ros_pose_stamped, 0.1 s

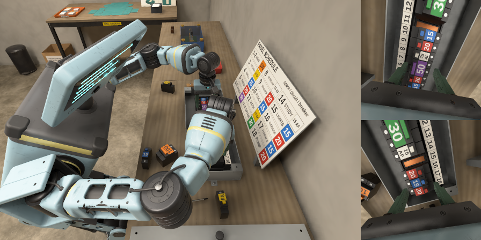R 572 -116 955, 0 0 -100, 97 -23 0, 65. L 603 154 960, 0 -1 -100, -99 12 0, 65. Base. Camera 393 -580 1565, 9 73 -68, 99 -15 -2
right_pose: {position: {x: 0.5719, y: -0.1161, z: 0.9545}, orientation: {x: -0.785, y: -0.620, z: -0.001, w: 0.002}}
right_gripper: {position: 0.0651}
left_pose: {position: {x: 0.6033, y: 0.1539, z: 0.9598}, orientation: {x: 0.662, y: -0.749, z: 0.001, w: 0.004}}
left_gripper: {position: 0.0653}
base: {forward: 0.0000, left: 0.0000, turn_left: 0.000}

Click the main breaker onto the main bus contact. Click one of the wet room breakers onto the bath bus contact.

right_pose: {position: {x: 0.5679, y: -0.1632, z: 0.9685}, orientation: {x: -0.884, y: -0.467, z: -0.002, w: 0.001}}
left_pose: {position: {x: 0.5682, y: 0.1168, z: 0.9818}, orientation: {x: 0.701, y: -0.714, z: -0.003, w: 0.004}}
base: {forward: -0.0001, left: 0.0000, turn_left: 0.000}
